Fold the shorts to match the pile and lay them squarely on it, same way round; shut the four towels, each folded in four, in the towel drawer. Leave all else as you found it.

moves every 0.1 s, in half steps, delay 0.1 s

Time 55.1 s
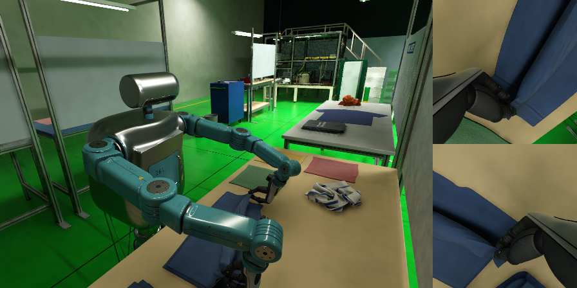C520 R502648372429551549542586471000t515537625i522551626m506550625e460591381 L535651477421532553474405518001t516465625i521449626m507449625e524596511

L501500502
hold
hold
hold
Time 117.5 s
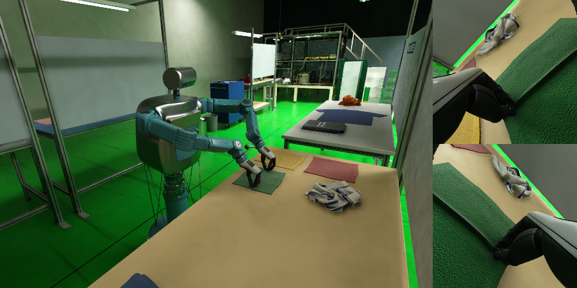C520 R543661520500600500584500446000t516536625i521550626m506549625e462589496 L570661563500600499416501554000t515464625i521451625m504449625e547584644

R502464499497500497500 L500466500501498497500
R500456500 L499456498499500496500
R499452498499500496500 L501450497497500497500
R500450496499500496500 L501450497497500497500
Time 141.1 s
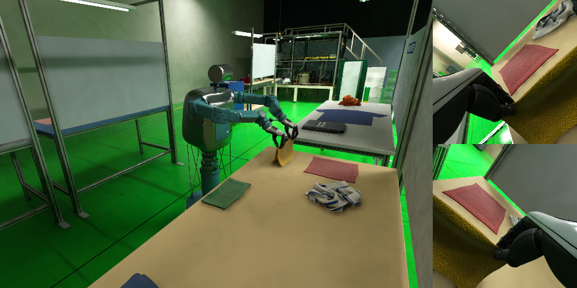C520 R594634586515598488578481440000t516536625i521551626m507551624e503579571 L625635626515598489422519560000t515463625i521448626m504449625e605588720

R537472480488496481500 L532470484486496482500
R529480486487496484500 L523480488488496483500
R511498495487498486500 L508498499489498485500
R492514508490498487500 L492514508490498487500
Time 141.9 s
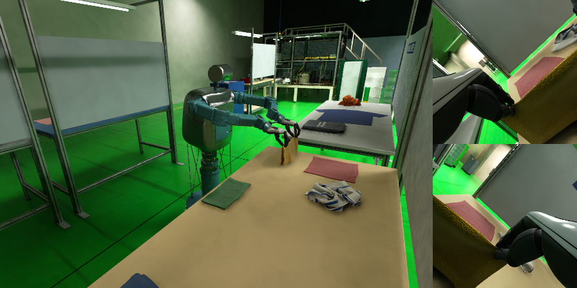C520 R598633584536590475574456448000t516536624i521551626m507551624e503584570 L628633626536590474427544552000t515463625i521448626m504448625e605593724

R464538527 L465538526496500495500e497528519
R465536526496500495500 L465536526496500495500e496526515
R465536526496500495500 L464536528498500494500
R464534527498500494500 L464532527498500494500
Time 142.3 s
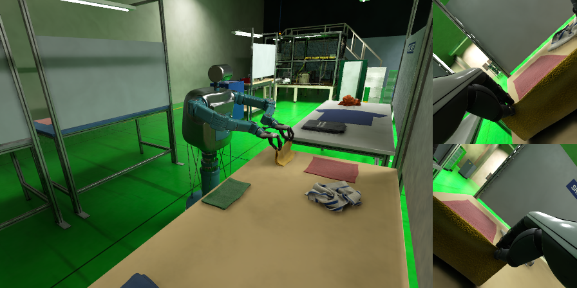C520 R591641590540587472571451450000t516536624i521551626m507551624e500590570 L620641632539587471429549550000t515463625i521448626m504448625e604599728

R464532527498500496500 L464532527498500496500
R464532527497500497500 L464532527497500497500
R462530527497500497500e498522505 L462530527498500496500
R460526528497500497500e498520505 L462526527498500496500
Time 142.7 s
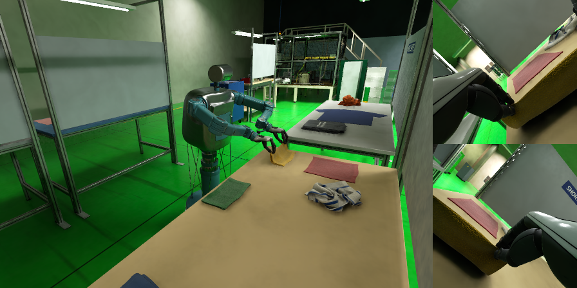C520 R583648595543585470570448451000t516536624i521551626m507551624e499596570 L613648637542585469431552549000t515463625i521448626m504448625e603605731

R462524527e498522505 L464522527498500496500
R464524527499500498500e496524506 L464524527498500496500
R467520525498500496500e499522507 L465520526
R468518522 L467518525497500499500
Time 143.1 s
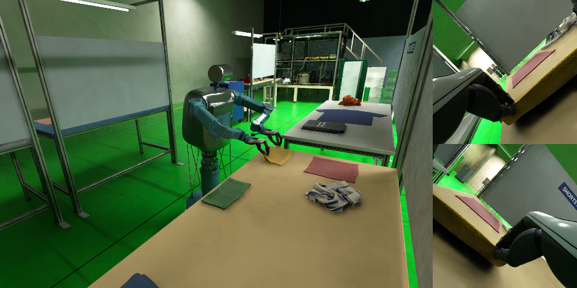C520 R574653602545584469568445452000t516536624i521551626m507551624e498602571 L604654643545583468432555549000t515463625i521448626m504448625e600611734

R470516522497500499500 L470516522e493514505
R472512521 L473514518499500498500e494512501
R475510517499502498500 L477512517e494512501
R478510516 L477510517499500498500e493512503
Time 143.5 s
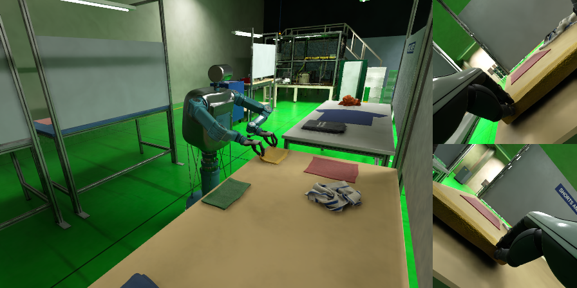C520 R569656605546583467568444453000t516536624i521551626m507551624e498605572 L598656647545583467433556548000t515463625i521448626m504448625e599613735

R481510512 L482506514
R485506511497500499500 L483506512
R490504507
hold
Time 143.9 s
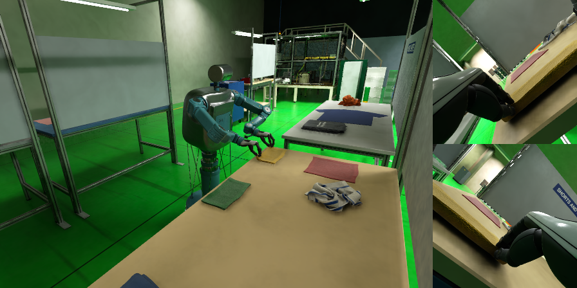C520 R564658608546582467567443452000t516536624i521551626m507551624e497608573 L594658650546582467433557548000t515463625i521448626m504448625e598615736

L500500500
hold
hold
hold
R500500500
R501500502
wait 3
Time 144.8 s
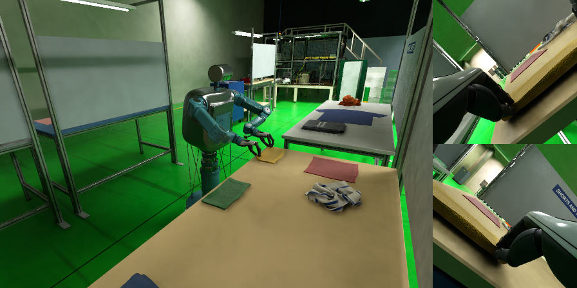C520 R564658609547582466567443453000t516536624i521551626m507551624e498608574 L594658651546582467433557548000t515463625i521448626m504448625e598615736

Rt504535483i497476488m498490495 Lt505463481i497525487m501511493
Rt501519492i499491495m498499498 Lt503480491i499508496m501501497
Rt500499498i500508499m498510500 Lt501501499i500493499m500490500
Rt499492500i499512499m499514501 Lt500509500i500486500m500487500
Rt499489500i499514499m500512500 Lt500511500i500486499m500488500
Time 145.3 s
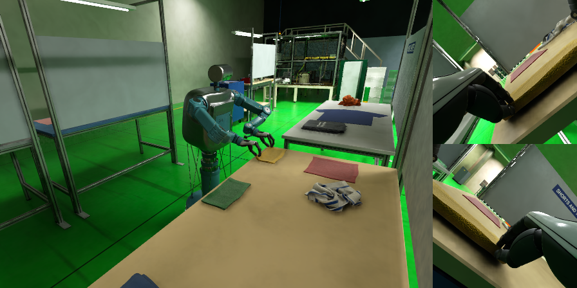C520 R564658609547582466567443453005t516537623i521556625m504558625e498608574 L594658651546582467433557548005t515463624i521444626m504442625e598615736

Rt499491501i500510500m500507500 Lt500510500i500491499m500494500
Rt500497500i500504500m500502500 Lt500504500i500498499
Ri500500501m500499501 Lt501500500i500501500m500501500
Lt500499500
Ri500499500m500499500
hold
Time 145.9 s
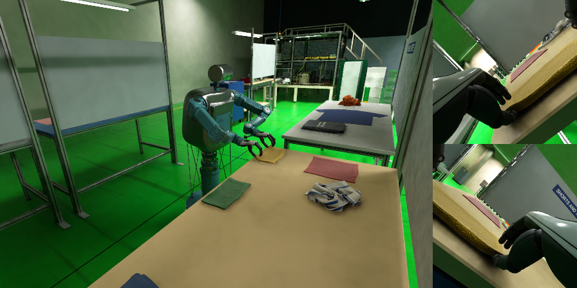C520 R564658609547582466567442453023t515527624i521566625m504566625e498608574 L594658651546582467433557548023t515472624i521434625m504434625e598615736

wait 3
R495486498504498505500t500494500i500507500m500507500 L499486503503498503500t500506500i500493500m500493500
R492472497509498511500t500490500i500510500m500511500 L499470507506498508500t500510500i500490500m500490500
R494462496513500514500m500509500 L500460504510500513500
R500460496513500516500e497460482 L502458499513500516500e518464497
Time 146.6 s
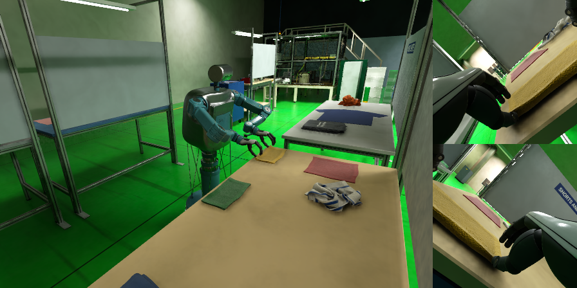C520 R563654609543585470570448451038t515521624i521573625m504574625e496604571 L593654652543585469430553549038t515479624i521427625m504427625e599612736

R510458489514500522500 L512456488516500522500e519456489
R524456479517500525500 L524456479517500525500e520450487
R537458469518500527500 L537458469518500527500
R547464462518500527500t500500501 L547464462520500526500
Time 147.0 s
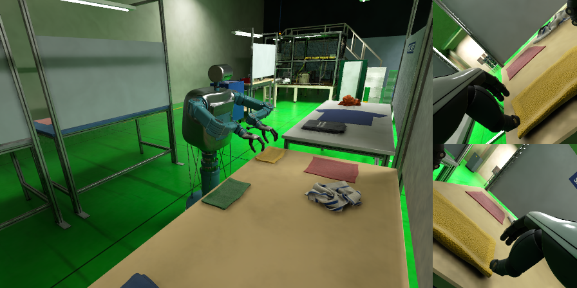C520 R566646606528594480577466446043t515518624i521576625m504576625e495593567 L596646649529594480424535554043t515482624i521424625m504424625e603603734

R555472457517500523500 L554472457517500525500
R557478456515500520500 L557480456513500520500
R555488457513500516500e512474503 L556488454512500517500
R555496457510500513500e518480507 L555494457510500513500
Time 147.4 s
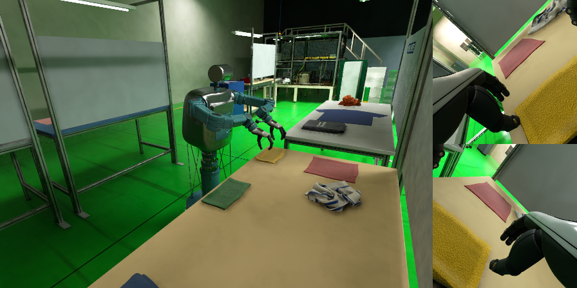C520 R575641598513599490581483443044t515518625i521576625m504576625e496588567 L606641642514599490419517557043t515482624i521424625m504424625e605597730

R556500454508500509500e522488510 L555498457507500510500
R558500453508500509500 L559500455507500510500
R564500451506500508500 L564500451506500508500e495484452
R566500450505500507500 L564500451505500507500
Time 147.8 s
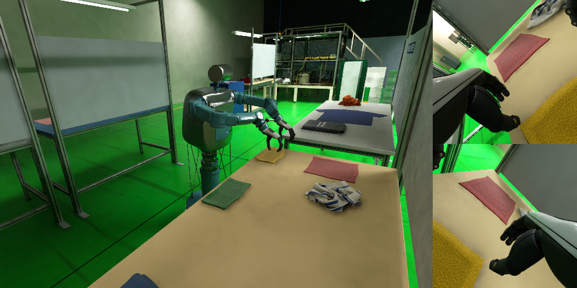C520 R589640588503600498582496442043t515518625i521576625m504576625e503585570 L619640631504600498418504558043t515482624i521424625m504424625e604593719

R561500454 L561500454502500504500
R552500460501500502500 L552502460501500502500
R542500467 L545500468501500502500
R532500473500500500500 L535498474
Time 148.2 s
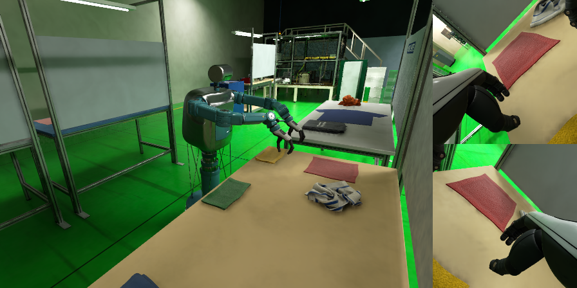C520 R600640580500600500582500442043t515518625i521576625m504576625e508585574 L630640623500600500418500558043t515482624i521424625m504424625e603592711

R518502486 L520500485
R507502495
hold
hold
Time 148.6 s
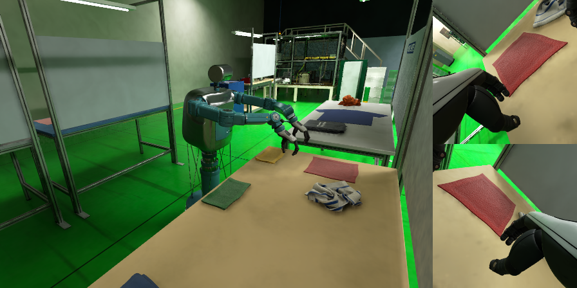C520 R604640576500600501582500443043t515518625i521576625m504576625e512586577 L634640619500600500418500558043t515482624i521424625m504424625e601592706

B501500500
B508499500
B520498500
B534497500
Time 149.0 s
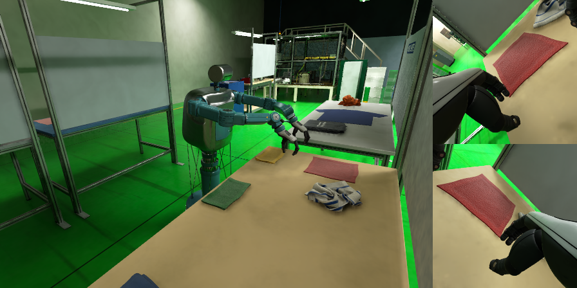C520 R605640576500600500582500443043t515518625i521576625m504576625e513586576 L635640619500600500418500558043t515482624i521424625m504424625e602592705

B546496499
B554495499
B559495499
B560495500
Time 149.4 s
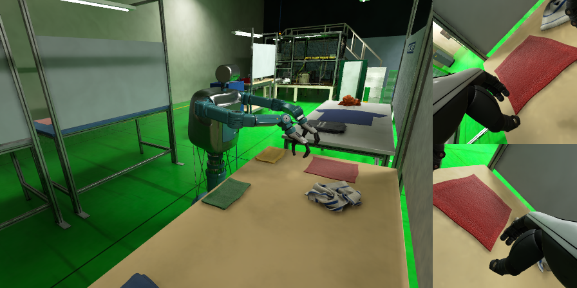C520 R619640564500600500582500442043t515518625i521576625m504576625e526586564 L649640606500600500418500558043t515482624i521424625m504424625e616592693

B557495500
B550496500
B539497499
B527497499
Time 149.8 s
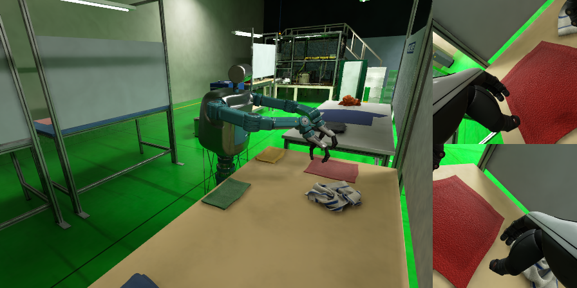C520 R638641547500600501582500442043t515518625i521576625m504576625e545586548 L669640590500600500419500558043t515482624i521424625m504424625e635592677

B513498500
hold
hold
L499498503
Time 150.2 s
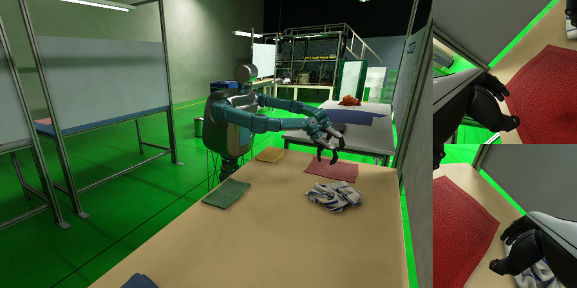C520 R643640542500600500582500442043t515518625i521576625m504576625e551586544 L674640585500600500419500558043t515482624i521424625m504424625e641592672

hold
hold
hold
R509508500 L508508503
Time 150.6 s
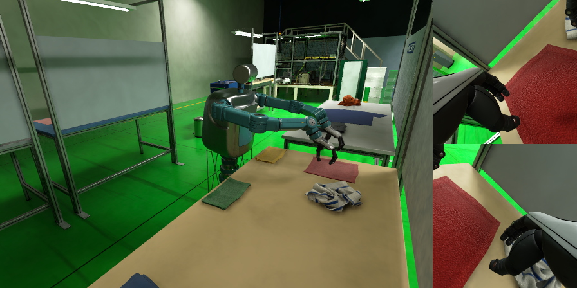C520 R643641543500600500582500442043t515518625i521576625m504576625e551586544 L674640585500600500419500558043t515482624i521424625m504424625e641592672

R520518500500498500500 L518520507500498500500
R528530503 L526532510
R531534502500496500500 L526538510500496500500
R529540502 L523542508500496500500
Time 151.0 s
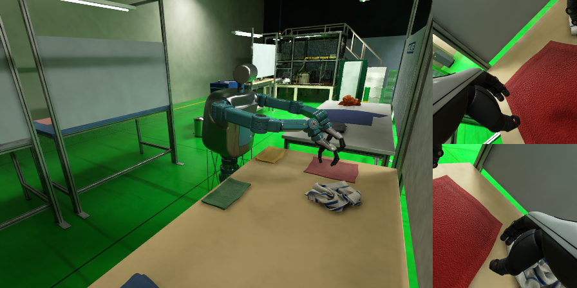C520 R647644543500600501582500443043t515518625i521576625m504576625e554588547 L677644587500600500418500557043t515482624i521424625m504424625e640593673

R523544503499496498500 L519546503500496500500
R517548504 L511550500
R510548502 L505548496
R506542504 L499542494
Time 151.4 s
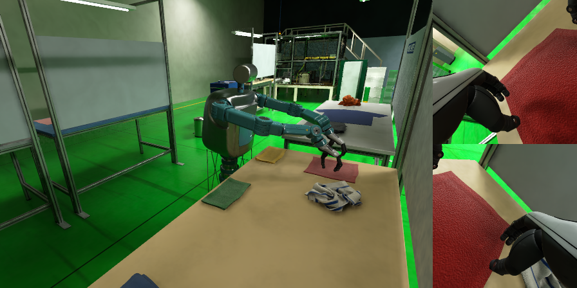C520 R652653543500600500584500445043t515518625i521576625m504576625e559593553 L681653588500600500417500555043t515482624i521424625m504424625e639598671

R503532503498500501500 L499532494
R503518501 L498518496
hold
hold
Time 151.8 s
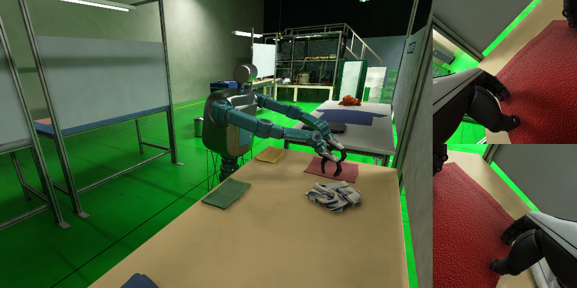C520 R653660544500600500584500445043t515518625i521576625m504576625e560597556 L681660587500600500417500555043t515482624i521424625m504424625e637601669

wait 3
R500502500 L500502500
R500506500 L500506500
R500510500 L500508500
R498510501502500499500 L500508500
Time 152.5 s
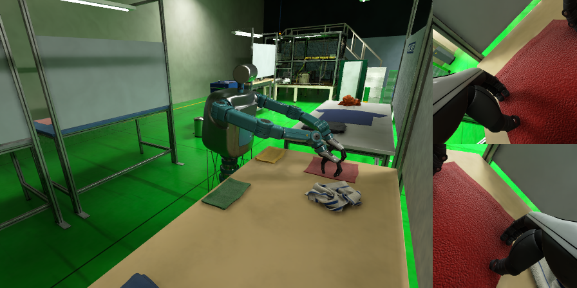C520 R653661544500600500584500445043t515518625i521576625m504576625e560597557 L681661587500600500417500555043t515482624i521424625m504424625e637602669

R498508501 L500508500500498500500
R500510500 L500510500
hold
R500500500t501499499 L500500500i500499501m500499501
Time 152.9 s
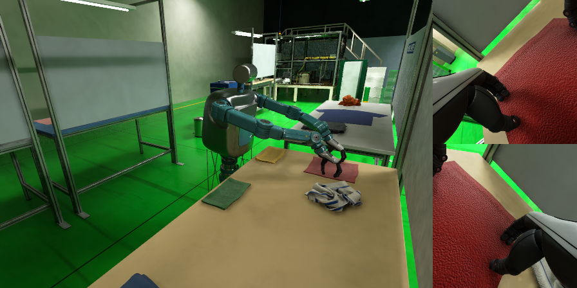C520 R653662544501600500584499445043t515518625i521576625m504576625e560598557 L681662586500600500416500554043t515482624i521425625m504424625e636602668

Ri501501500
hold
hold
Lt501501501
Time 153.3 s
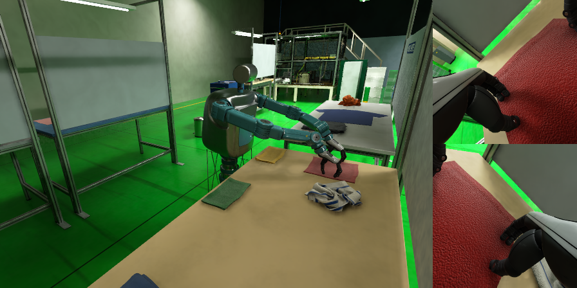C520 R653661544500600500584500445044t515517624i522576625m504576625e560598557 L681661586500600500416500554043t515482624i521424626m504424625e636602669

hold
R499502503i499500500 L499504503m500499500
R499504503t500500501
R500506500 L501506502i499499499
hold
R500506500m500501501 L500508500
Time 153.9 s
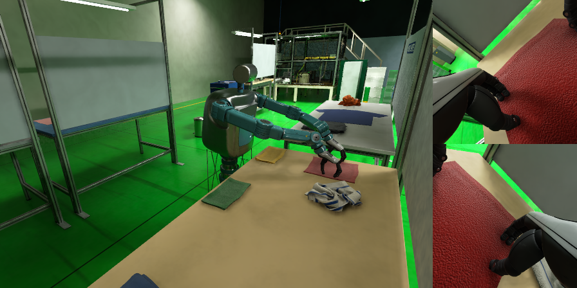C520 R653662544501600500584500445044t515517624i521576625m504576625e560598557 L681661587500600500416500555043t515482625i521424626m504424625e637602669

Rt499500500 Li500499500
Lt500502499
R500508500i500500501
hold
Lt500502500
Ri501500500 Li501500501
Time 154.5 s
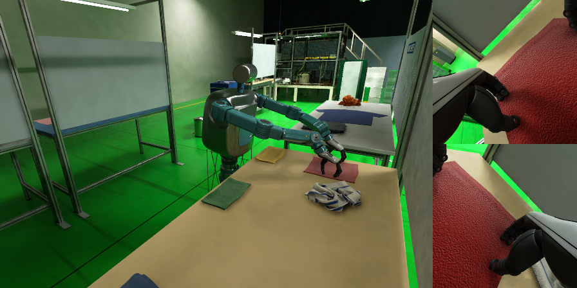C520 R653662544501600500584499445044t515517625i521576626m504576625e560598557 L681662587500600500416500554044t515482624i521424625m504424625e636602669

Rt500504500i500494500m500496500 Lt500498501i501503501m500503501
Rt500505500i500493500m500495500 L500508500t500496500i500504500m500505500
Rt500505500i500493500m500495500 Lt500496500i500506500m500505500
Rt500505500i500492499m500495500 Lt500495500i500506500m500506500
Rt500505499i500492499m500495500 Li500505500m500505500
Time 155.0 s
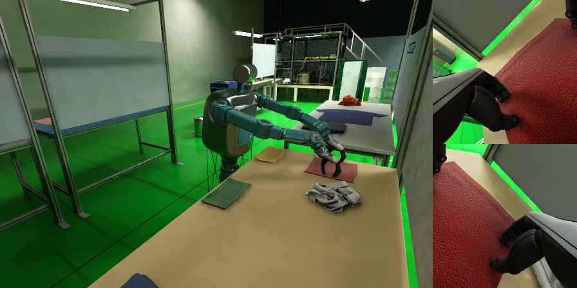C520 R653661544501600500584499445034t515521625i521569626m504571625e560598557 L681662586500600499416501554037t515480624i521428626m504428625e636602669

R500506500t500506499m500495500 Lt500496500i500506500m500505500
Rt500505500i500495500m500496500 L501510502t500496500i500506500m500505500
R500506500i500496500m500496500 Lt500496500i500506500m500505500
Rt500504500i500495500m500496500 Lt500495500i500506500m500505500
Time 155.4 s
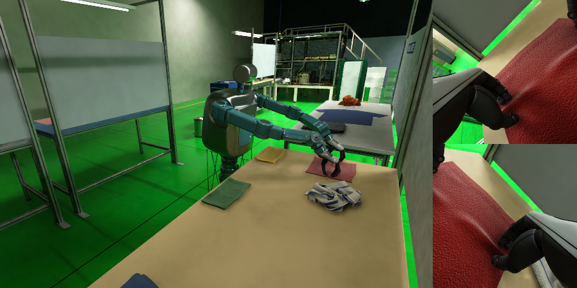C520 R653662544501600500584500445022t515526624i521562625m504565625e560598557 L681661586500600499416501554027t515476624i521435626m504435625e636602669

R500508500t500505500i500495500m500496501 L499508503t500495500i500506500m500505500
Rt500505500i500495500m500496501 Lt500495500i500506500m500505500
Rt500505500i500495500m500496501 L501510502t500495500i500507499m500505500
Rt500505500i500494500m500495500 Lt500495500i500507499m500505500
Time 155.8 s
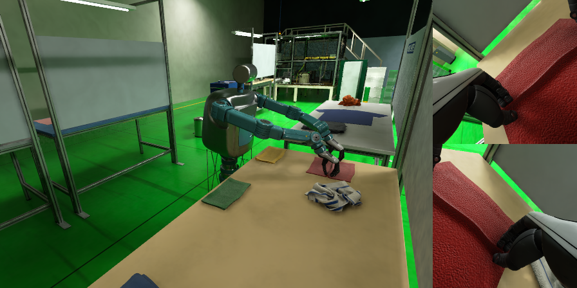C520 R653662544501600500584500445012t515531625i521556626m504559625e560598557 L681661587500600499416500554014t515471625i521443626m504442625e636602669

Rt500506500i500494500m500495500 Lt500494500i500506500m500505500
Rt500506500i500493499m500495500 Lt500494500i500505500m500504500
R499508498t500508499i500493498m500495500 Lt500493499i500506499m500505500
Rt500503499m500494500 Lt500494499i500506498m500505500
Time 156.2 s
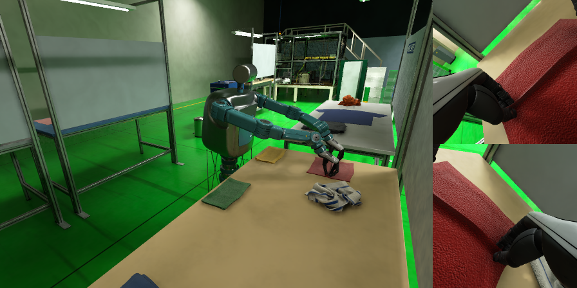C520 R653661544501600500584500445006t515532626i521552626m504555626e560598557 L681661587500600499416500554006t515468625i521448626m504446625e636602669

R499508498t500507498m500498499 L500508500t500497499m500505500
Rt502523492i498486494m501494496 Li500503499m500506499
Rt504536485i497478490m501490494 Lt501485496i499507497m500504498
R500506500t505543478i496473485m501488493 L501510502t503471489i497516493m501507495
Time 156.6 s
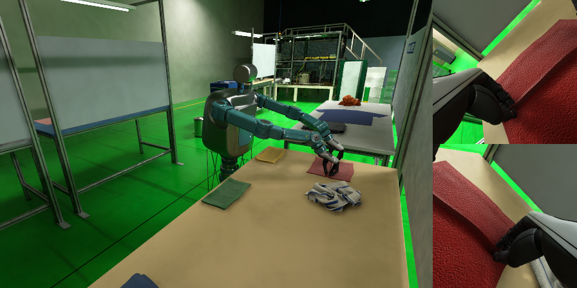C520 R652662544500600500584500445002t515534625i522550626m505552625e560598557 L681661587500600500416500554003t515468625i522450625m504450626e636602669

Lt505459480i496525487m501511492
Lt505460480
R499506498 Lt505460479m500512493
Li495525486
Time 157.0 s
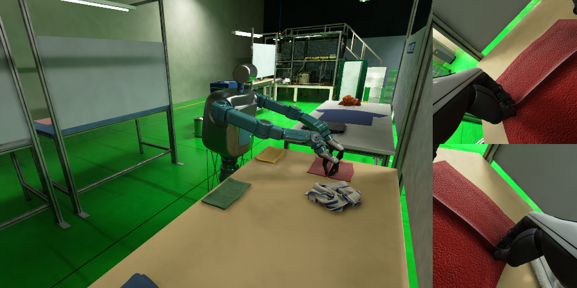C520 R652662544500600500584500445000t515535625i521550625m508551624e560598557 L681662587500600500416500554000t515466625i522451625m507450625e636602669

Li496526486
Lt506460480
Lm503512494
L501510502t506459479i496527485
